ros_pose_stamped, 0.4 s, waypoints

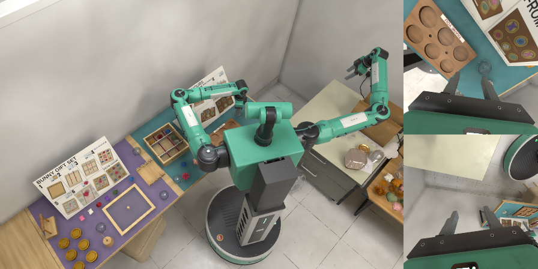R 475 -751 281, 28 36 -89, -79 61 0, 62. L 497 -59 130, -1 1 -100, 92 -39 -1, 52. Base. Camera -562 411 1630, 53 -11 -84, -24 -97 -2
right_pose: {position: {x: 0.4754, y: -0.7513, z: 0.2811}, orientation: {x: -0.427, y: 0.873, z: 0.105, w: 0.211}}
right_gripper: {position: 0.0618}
left_pose: {position: {x: 0.4973, y: -0.0594, z: 0.1297}, orientation: {x: -0.833, y: -0.553, z: 0.002, w: 0.007}}
left_gripper: {position: 0.0519}
base: {forward: 0.0000, left: 0.0000, turn_left: 0.000}

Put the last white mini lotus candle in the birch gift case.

right_pose: {position: {x: 0.4753, y: -0.7517, z: 0.2808}, orientation: {x: -0.427, y: 0.873, z: 0.106, w: 0.211}}
left_pose: {position: {x: 0.5361, y: -0.1541, z: 0.0943}, orientation: {x: -0.837, y: -0.547, z: 0.001, w: 0.004}}
